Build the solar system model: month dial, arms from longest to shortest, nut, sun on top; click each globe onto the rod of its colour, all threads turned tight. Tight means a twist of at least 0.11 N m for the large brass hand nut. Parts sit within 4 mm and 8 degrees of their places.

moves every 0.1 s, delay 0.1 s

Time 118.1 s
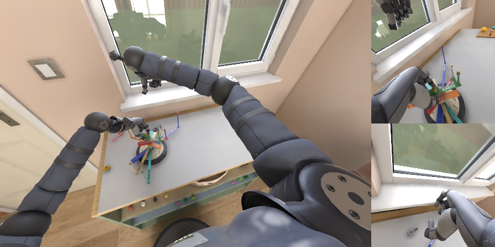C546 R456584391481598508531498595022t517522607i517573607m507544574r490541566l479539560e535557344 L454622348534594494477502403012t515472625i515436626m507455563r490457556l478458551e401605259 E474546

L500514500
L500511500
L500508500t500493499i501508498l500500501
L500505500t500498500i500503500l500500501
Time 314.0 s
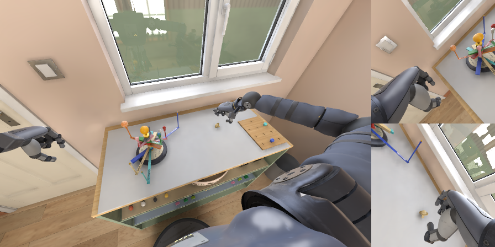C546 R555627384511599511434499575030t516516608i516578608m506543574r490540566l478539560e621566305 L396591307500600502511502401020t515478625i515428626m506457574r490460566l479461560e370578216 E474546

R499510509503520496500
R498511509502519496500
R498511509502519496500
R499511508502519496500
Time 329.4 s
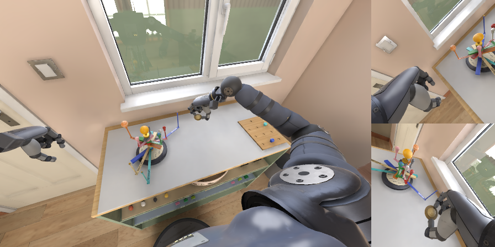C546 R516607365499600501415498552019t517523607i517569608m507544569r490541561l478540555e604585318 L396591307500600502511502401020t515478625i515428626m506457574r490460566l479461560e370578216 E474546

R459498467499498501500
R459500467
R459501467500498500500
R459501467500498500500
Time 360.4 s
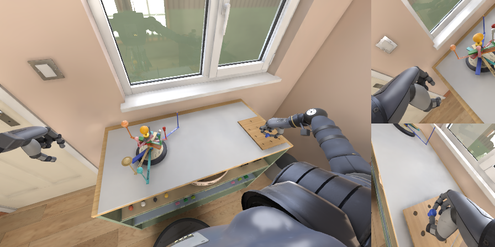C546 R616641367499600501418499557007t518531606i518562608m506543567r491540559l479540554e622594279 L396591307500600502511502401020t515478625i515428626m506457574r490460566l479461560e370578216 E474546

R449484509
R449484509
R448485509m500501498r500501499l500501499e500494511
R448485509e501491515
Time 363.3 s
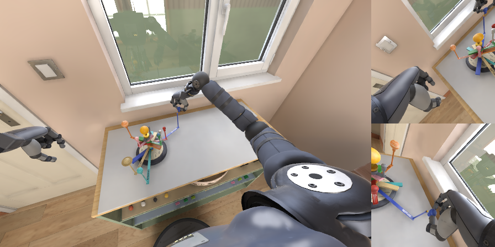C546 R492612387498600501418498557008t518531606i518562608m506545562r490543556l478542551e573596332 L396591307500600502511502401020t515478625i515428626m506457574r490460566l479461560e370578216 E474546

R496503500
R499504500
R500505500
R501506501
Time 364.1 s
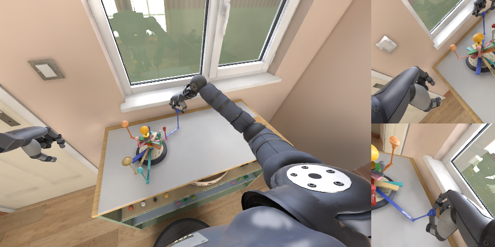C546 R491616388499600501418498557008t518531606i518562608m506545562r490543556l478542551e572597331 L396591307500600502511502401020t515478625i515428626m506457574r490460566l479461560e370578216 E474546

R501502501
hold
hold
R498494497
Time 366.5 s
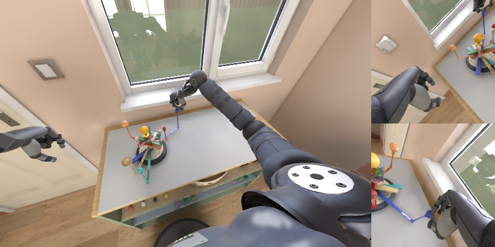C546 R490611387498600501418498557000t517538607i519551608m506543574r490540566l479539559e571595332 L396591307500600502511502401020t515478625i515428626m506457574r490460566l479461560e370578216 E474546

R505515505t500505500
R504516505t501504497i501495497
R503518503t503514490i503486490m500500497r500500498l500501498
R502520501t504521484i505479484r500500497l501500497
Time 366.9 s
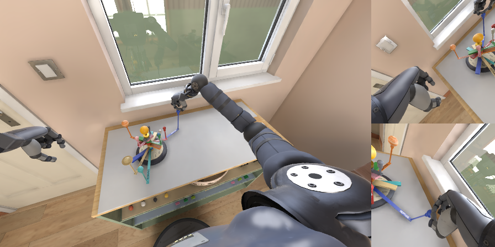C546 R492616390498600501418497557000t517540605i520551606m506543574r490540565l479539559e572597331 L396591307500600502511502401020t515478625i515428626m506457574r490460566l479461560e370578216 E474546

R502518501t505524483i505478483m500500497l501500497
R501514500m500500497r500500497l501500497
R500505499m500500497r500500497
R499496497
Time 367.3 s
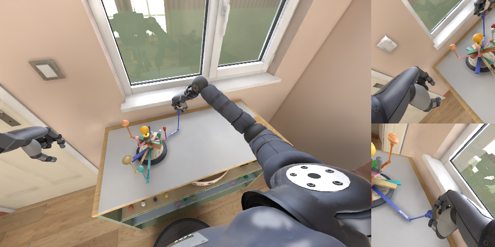C546 R492617390497600502418497557000t517541605i520551606m506543570r490540562l479539555e572598331 L396591308500600502511502401020t515478625i515428626m506457574r490460566l479461560e370578216 E474546

R497492496t503517489i503485489m500499500r499500500
R496490496t501503497i500500497m500500502r500500503l500500503
R496488496t500493501i498510501m500500505r500500504
R496487496t500491502i498511501r500501503l500499503
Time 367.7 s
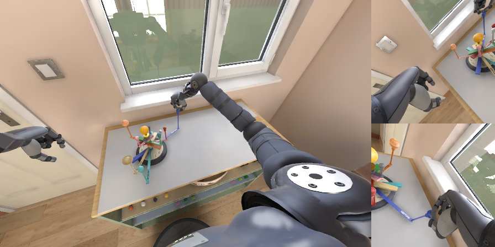C546 R491613388498600501418498557000t517541605i519552606m507543570r490540562l479539556e571596332 L396591307500600502511502401020t515478625i515428626m506457574r490460566l479461560e370578216 E474546

R498492497r500500502l500500502
Rt500496501m500500501r500500502
Rl500500501
Rl500500501
L501500501t500495500i500507500
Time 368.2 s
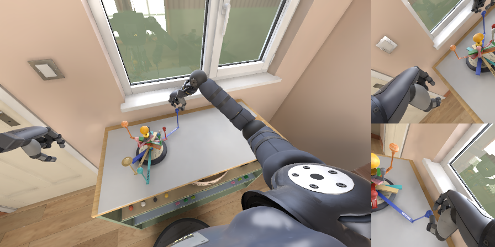C546 R490610387499600501418498557005t517532607i518561607m507543574r490540566l479539559e571595333 L396591307500600502511502401020t515478625i515428626m506457574r490460566l479461560e370578216 E474546

L508500505t500494500
L516501511t500494499i500508499
R500500500 L528502519t500495499i500508499
L536503525t500495500i500507500
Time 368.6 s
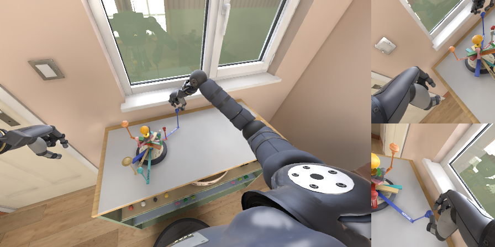C546 R490610387499600501418498557005t517532607i518561607m507543574r490540566l479539560e571595333 L401591311500600502511502401010t515472624i515436626m506457574r490460566l479461560e372581224 E474546

L541503528t500497500
L543503529t500497500i501506500
L543503529t500496500i501507499
L543503529i501507499
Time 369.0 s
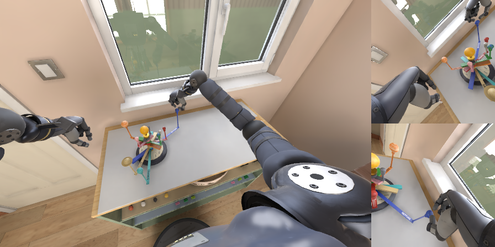C546 R490610387499600501418498557005t517532607i518561607m507543574r490540566l479539560e571595332 L416593321500600502511502401003t515468624i516442626m506457574r490460566l479461560e377584240 E474546

L543504529t500496500
L543505529t500496500
L543505528t500496500i500501500
L542507527t500496500
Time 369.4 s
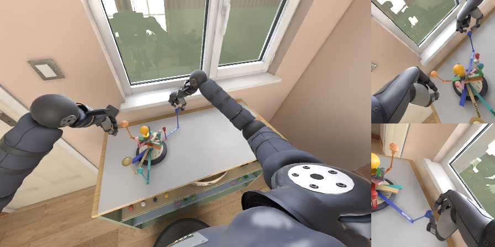C546 R490610387499600501418498557005t517532607i518561607m507543574r490540566l479539560e571595332 L437595336500600502511502401000t515463624i517449625m506457574r490460566l479461560e391586263 E474546

L538509526t500495500
L533511522t500498499
L522513514t501493497i502508497m500500499r500500499l500500499
L511513507t500495498i501506498m500500497r500500497l500500498e507502505
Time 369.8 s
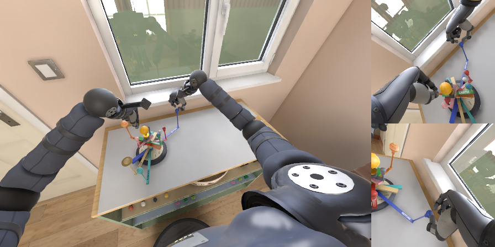C546 R490610387499600501418498557005t517532607i518561607m507543574r490540566l479539560e570595332 L453599346500600502511502401000t515460624i517448626m506457574r490460566l479461560e402587273 E474546

L503508503l500500497
Lm500500497r500500497
Lm500500497r500499498l500499498
hold
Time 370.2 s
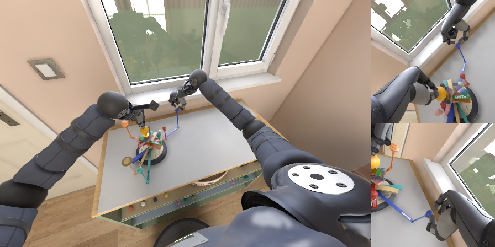C546 R490610387499600501418498557005t517532607i518561607m507543574r490540566l479539560e571595333 L455601348500600502511502401000t515460624i517449625m506457570r490460562l479461557e402587273 E474546

Lt501496499r500499499l500499499
L499504499i501504499
L499508499
L499510500
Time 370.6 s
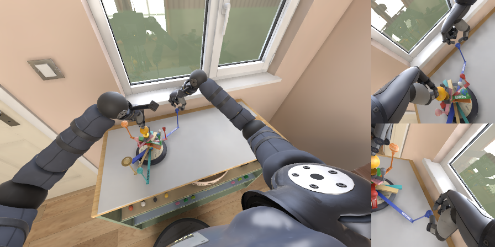C546 R490610387498600501418498557005t517532607i518561607m507543574r490540566l479539560e570595333 L454602348500600503511503401000t515460624i517449625m506457568r490459561l478460555e402587273 E474546

L499512500t502480491i504521490
Lt505464480i508537477m500499499r499500499l500500499
L499513501t508455470i511545465m501500497r499500497l500499498
L498514500i511544466
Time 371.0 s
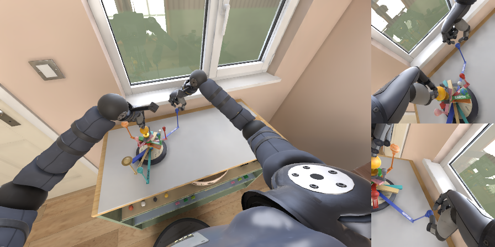C546 R490610387498600501418498557005t517532607i518561607m507543574r490540566l479539560e570595333 L454602348500600504511504401000t514459624i517450625m506456568r490459561l478460555e401588273 E474546

L498514500m500500497r500499497l501499498
Lt510458472l500499498
Lt511460473i510543467m500499498r500499498
Lt512473481i506525479r500499498l500500499
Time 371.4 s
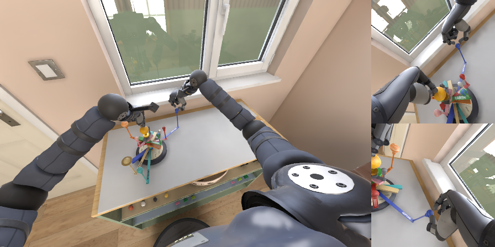C546 R490610387498600501418498557005t517532607i518561607m507543574r490540566l479539560e570595333 L454604348500600503511503401000t509441615i521471615m506454564r490458557l478458552e401589272 E474546

Lt511480487i502509492
Rt500504499i500496500 L500500499m500502500r500499499
Rt500505499 L500502500t510481488
Ri500495501 L500504500t509480487i502511490
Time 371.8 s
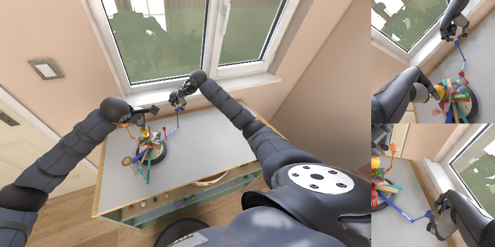C546 R490610387498600501418498557004t517533607i518561608m507543574r490540566l479539560e570595333 L454605348500600502511502401000t511439613i522476611m506452563r490457556l478458551e401589272 E474546

R499501500501500500500t500502500i500495500 L500506500i503511490m501502500
Ri500495500 L501507500t507483490i502509492r500499499l500500499
R501505502t500501500i501495499 L501509499t505491495i502503498m500500499r500499498l500499498
R503510504t500502500 L501510499t504498499i501497502m500499498
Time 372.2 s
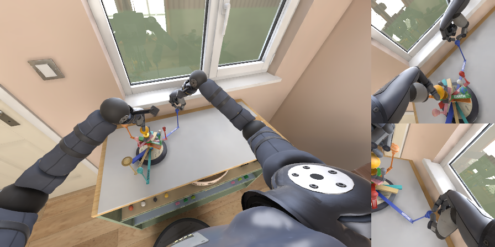C546 R490610387498600502418498557000t517537606i519555608m507543574r490540566l479539560e571595333 L454606348500600503511503401000t512437613i522476611m506451564r490457556l478458551e401589272 E474546

R505513505t500503500 L501511499t503505503i500491506m500498498r499499498l500499498
R505514506t500504500i500499500 L501512499t501513507i499485509r499499498
R503515504t500504500 Lt501520510i499478512l500499499
R502517502t501502500i500500501 Lt502507505i499493505m500503500r500500502l501501502
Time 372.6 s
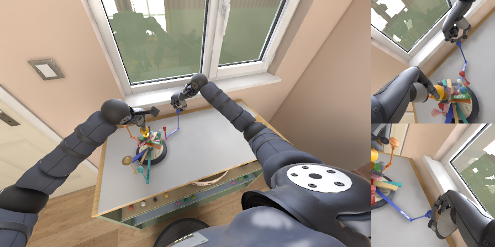C546 R492614389498600502418497557000t517539606i519552607m507543574r490540566l479539560e572597332 L454606348500600504512504401000t512437611i521473613m506450564r490456554l477457549e401590271 E474546

R501521502t502508495i502491495m500500499r500500499l500500499 L500511499t504493497i505506496m501504501r500501503l501502503
R501524502t504517488i504483488m500500497r500500497l501500497 Lt506485491i507515486
R500521501t505523483i506478483 Li505515486m501502500
R500516500i505479485m500500497r500500497l501501497 Li504513488
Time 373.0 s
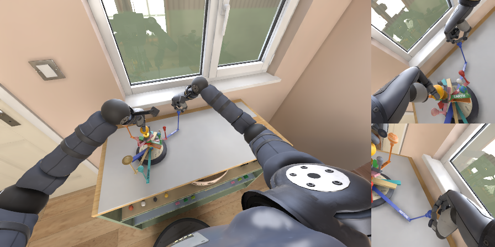C546 R492617391497600503418496557000t517541604i520551605m507543573r490540565l479539558e572598331 L454607349500600504512504401000t513435610i522475613m506451565r490457556l478459551e401590272 E474546

R499505499m500500497r500500497l501501497 Lt505487493i503510491m500502500
R498493497t505522485l500500498
R496488496t503516490i503486491m499500500r499500500l501500500 Lt506487493i503511490l501499499
R496487496t501503497i500500498m499500502r500500502l500500502 Lt506486493
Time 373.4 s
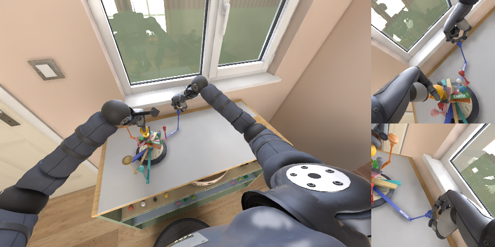C546 R492615389498600502418497557000t517541605i520551606m507543569r490540561l479540555e572597331 L454607348500600504512504401000t513435610i522476611m506451565r490457556l478459551e401590271 E474546

R496486496t500493501i498510501m500501504r500501504l500499503 Lt505489494i503509493m501501500r500499499l500499499
R496487496t500491503i498511502 Lt503495498i502503498m500500499r500499498l500499498
Rm500500502r500500502l500500502 Lt504493497i502505496
R499498500t500496501m500500502r500500502 Lt505486491i503512489m500502499l500500499
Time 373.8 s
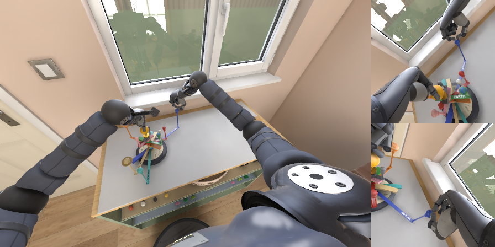C546 R490610387498600502418498557000t517536606i518558607m507544572r490541564l479539558e571595333 L454607348500600504511504401000t513435611i522476612m506450565r490457555l478457550e401590271 E474546

Rl500500501 Lm501502500l500501501
Rm500500501l500500501 Lm501503500r500500501
Lt506486492
Ll501500501
hold
R499501501
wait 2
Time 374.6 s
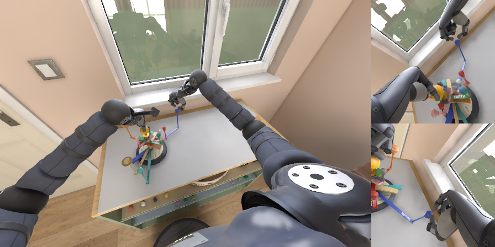C546 R490609387498600502418498557006t517532607i518562608m506544574r490540566l479539559e570595333 L454607348500600504511504401000t513435611i522476611m506450565r490457556l478458551e401590271 E474546

R500500501
hold
L500499500499500500500t503489494i502507494m500501500r500501501
L500497499498500500500t499505503i499489506m500503503r500502503l501502503
L501493498t500528510i496471513m500505507r500501505l501501505
L501489497t500535510i495460515m500503506r500502506l501502505
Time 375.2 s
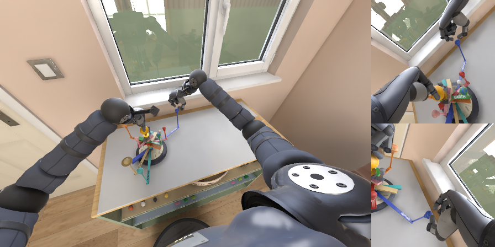C546 R490609387498600501418498557006t517532607i518562608m506544574r490540566l479539559e570595332 L454606348500600502512502401000t512437613i522475612m506451566r490458558l478459552e402590271 E474546

L501489497t501535510i496463514r500501504l500501503
Lt503528507i497466510m500501503r500500502
Lt504516504i500478506m500502503r500500502l500500502
Lt502503500i499492501r500500502
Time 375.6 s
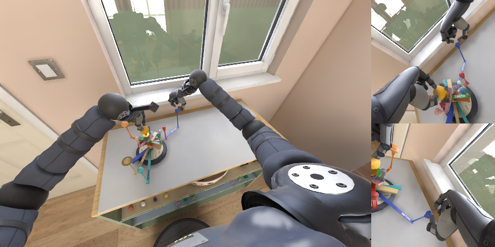C546 R490609387498600502418498557006t517532607i518562608m506544574r490540566l479539559e570595333 L454603348500600502511502401012t512472623i517435627m506455573r490459562l478460556e402588273 E474546

Lt501499500i499501499r500500502
Li498503499r500500502l500500502
L500498499t501499501i499502500
L500498500r500501501
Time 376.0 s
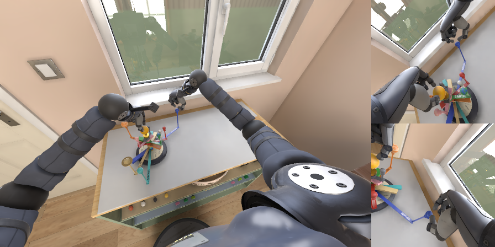C546 R490609387498600502418498557006t517532607i518562608m506544574r490540566l479539559e570595333 L454603348500600502511502401012t513472623i516434626m506456574r490459565l478460559e402588273 E474546

L500499500l501501500
hold
hold
R505493497t500496500i499504500 Li499500500
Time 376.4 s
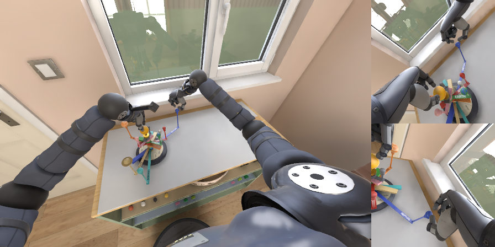C546 R490609387498600502418498557006t517532607i518562608m506544574r490540566l479539559e570595332 L454603347500600502511502401012t514472624i516434626m506456574r490460566l479461559e402588273 E474546

R511485495t499488500i498512500
R520475491500502500500t498483504i497520505
R527469487500504500500t497482508i498516507 Lt501499501
R531465485500505500500t498488508i499511507
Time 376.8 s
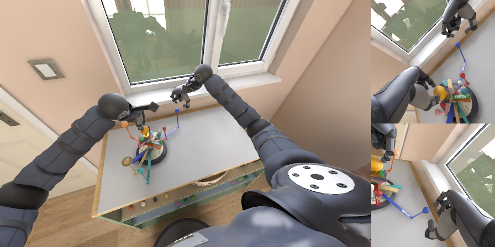C546 R498600383498600502419497559031t515516611i515580613m506544574r490541566l479539559e577592332 L454603347500600502511502401012t514471624i515434627m506456574r490460566l479461559e402588272 E474546

R532465484499506500500t498494505 Lt501499500
R532466484499506500500
R530469486499504500500t500499500
R523476490500502500500t501500500
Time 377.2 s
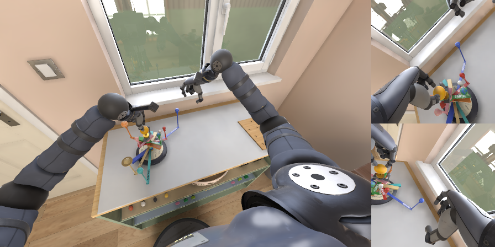C546 R510587378498600502424497565040t514510616i515584617m506544574r490541566l479539559e584587331 L454603347500600502511502401010t515470624i515434627m506456574r490460566l479461559e402588273 E474546

R515484493
R507492496t501500500
hold
hold
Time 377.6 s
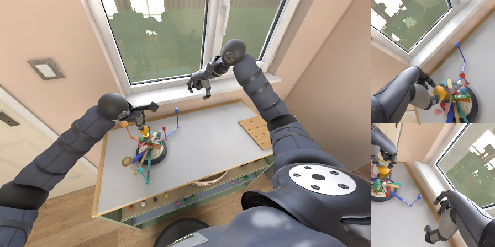C546 R516581375498600502425497566040t515510616i515584617m506544574r490541566l479539559e589584330 L454603347500600502511502401010t515470624i515434627m506456574r490460566l479461559e402588273 E474546

hold
L493496496t500504500i500498499
L485493492t500512500i500489499
L473491487500497500500t500520500i499481500
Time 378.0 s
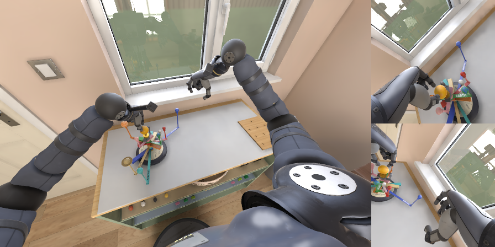C546 R515581375498600502425497566040t515510616i515584617m506544574r490541566l479539559e589584330 L452602346500600502511502401013t515472624i515434626m506456574r490460566l479461559e401588272 E474546

L464490482500493500500
L459490479500491500500i500491500
L458490479500490500500
L457491479500489501500
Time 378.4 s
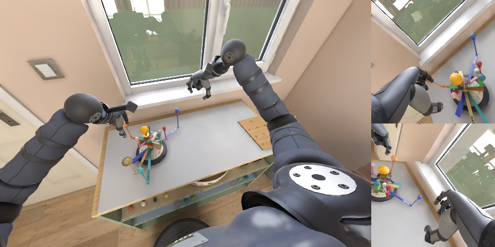C546 R516581375498600502425497566040t515510616i515584617m506544574r490541566l479539559e589584330 L435597338500600502524502403040t515491624i515415626m506456574r490460566l479461559e390587261 E474546

L457492478500489501500i500500499m500501500e477493473
L457492478499490500500
L456491479499490500500
L458492479500491500500
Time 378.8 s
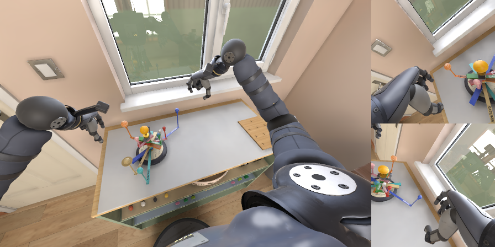C546 R516581375498600502425497566040t515510616i515584617m506544574r490541566l479539559e589584330 L418594329499600502537502407040t515491624i515416625m506456574r490460566l479461559e383585252 E474546

L462492481500492500500
L472494486
L481496491
L490498495
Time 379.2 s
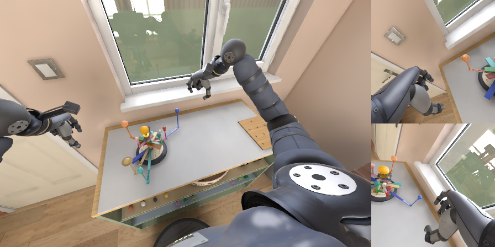C546 R516581375498600502425497566040t515510616i515584617m506544574r490541566l479539559e589584330 L404591322499600502545502411040t515491624i515415625m506457574r490460566l479461559e377583241 E474546

hold
L500500500500499501500
hold
L501500500500500500500
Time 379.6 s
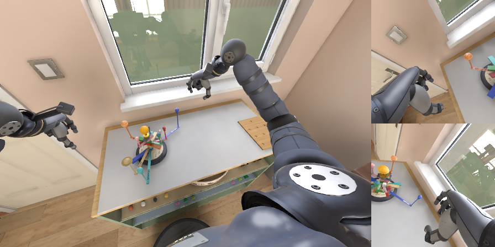C546 R516581375498600502425497566040t515510616i515584617m506544574r490541566l479539559e589584330 L402590321498600502546503411040t515491624i515415625m506457574r490460566l479461559e376582239 E474546

hold
L500500500
hold
hold
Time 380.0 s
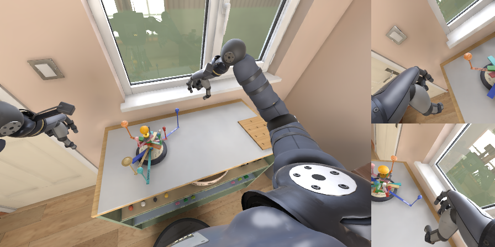C546 R516581375498600502425497566040t515510616i515584617m506544574r490541566l479539559e589584330 L402590321499600502545502411040t515491624i515415625m506457574r490460566l479461559e376582239 E474546

hold
hold
hold
hold
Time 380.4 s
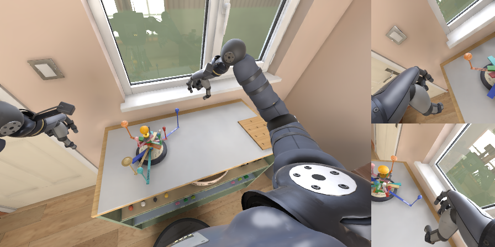C546 R516581375498600502425497566040t515510616i515584617m506544574r490541566l479539559e589584330 L402590321499600502545502411040t515491624i515415625m506457574r490460566l479461559e376582239 E474546

done
